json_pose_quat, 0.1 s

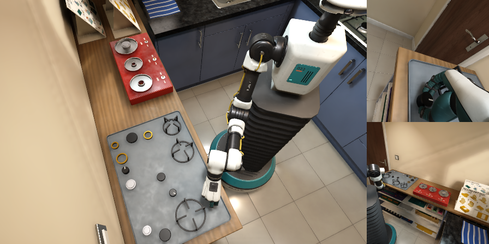R 554 -230 933, 0 0 -100, 99 12 0, 26, tips 16 27 124, 24 68 125, 7 68 125, -10 40 60, -21 39 54. Base. Camera 774 -307 1975, -47 -13 -87, -26 96 0
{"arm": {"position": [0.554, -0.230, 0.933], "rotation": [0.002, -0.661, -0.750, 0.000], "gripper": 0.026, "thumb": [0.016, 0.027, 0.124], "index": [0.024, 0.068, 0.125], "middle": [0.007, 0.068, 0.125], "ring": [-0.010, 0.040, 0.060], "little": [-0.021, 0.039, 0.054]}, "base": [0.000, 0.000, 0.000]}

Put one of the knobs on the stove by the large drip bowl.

{"arm": {"position": [0.554, -0.230, 0.934], "gripper": 0.011, "thumb": [0.016, 0.043, 0.120], "index": [0.023, 0.061, 0.123], "middle": [0.006, 0.060, 0.122], "ring": [-0.010, 0.041, 0.058], "little": [-0.021, 0.040, 0.053]}}
